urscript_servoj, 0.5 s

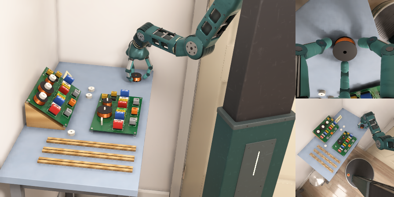R joints -26 18 71 -17 -52 -154, 512 179 23, 0 0 -100, -100 -9 0, 58, tips 0 -37 153, 32 19 152, -32 19 152. Torso joints 822. Base. Camera -1089 795 949, 79 -33 -52, -35 -93 7
servoj([-0.4466, 0.3140, 1.2384, -0.2891, -0.9020, -2.6847])
rq_move(155)
set_thumb([0.000, -0.037, 0.153])
set_index([0.032, 0.019, 0.152])
set_middle([-0.032, 0.019, 0.152])
set_torso([0.822])
set_base([0.000, 0.000, 0.0000])

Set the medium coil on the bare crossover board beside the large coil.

servoj([-0.4455, 0.3134, 1.2370, -0.2891, -0.8998, -2.6842])
rq_move(186)
set_thumb([0.000, -0.029, 0.153])
set_index([0.024, 0.014, 0.152])
set_middle([-0.024, 0.014, 0.152])
